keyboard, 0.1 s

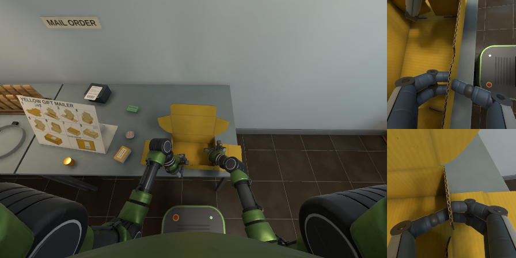R 122 889 389, 4 71 70, 100 -1 -5, 0, tips 0 -8 126, 12 6 128, -12 6 132. L -49 876 280, 41 88 24, -1 26 -97, 0, tips 0 7 126, 12 -7 129, -12 -6 129. Base. Head 0 60. Camera 925, 0 87 50, 100 0 0

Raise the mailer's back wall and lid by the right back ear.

R> f1 i2
